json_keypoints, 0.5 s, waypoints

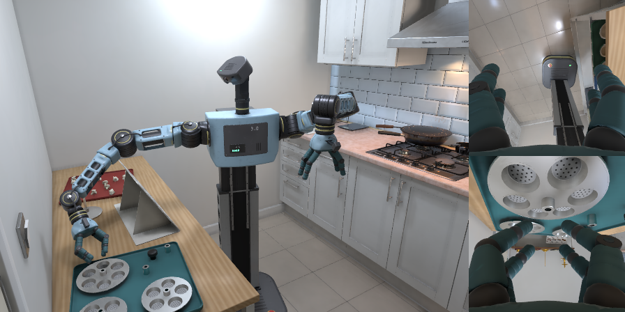R 414 -605 90, 61 41 -68, -56 83 -1, 34, tips 19 -25 131, 19 25 131, -19 25 131, -19 -25 131. L 514 161 357, 0 0 -100, 0 -100 0, 112, tips 19 66 131, 19 -66 131, -19 -66 131, -19 66 131. Base. Camera 1415 -304 760, -93 18 -33, 20 98 -3
{"right": {"points": [341.0, -654.9, 171.4, 429.4, -627.7, 90.4, 399.1, -583.3, 90.1], "thumb": [18.6, -24.7, 131.1], "index": [18.6, 25.2, 131.1], "middle": [-18.6, 24.7, 131.4], "ring": [-18.6, -24.7, 131.4]}, "left": {"points": [513.8, 161.2, 476.8, 513.6, 95.6, 356.7, 513.5, 227.3, 356.9], "thumb": [18.6, 66.1, 131.0], "index": [18.6, -66.1, 131.0], "middle": [-18.6, -66.1, 131.0], "ring": [-18.6, 66.1, 131.0]}, "base": [0.0, 0.0, 0.000]}

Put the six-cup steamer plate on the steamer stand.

{"right": {"points": [361.7, -638.2, 134.5, 450.3, -611.8, 53.4, 420.3, -566.9, 53.2], "thumb": [18.6, -25.5, 131.7], "index": [18.6, 24.9, 131.6], "middle": [-18.6, 24.8, 131.5], "ring": [-18.6, -24.8, 131.5]}, "left": {"points": [513.8, 161.2, 476.8, 513.5, 95.6, 356.7, 513.4, 227.3, 356.9]}, "base": [0.2, 0.1, 0.000]}
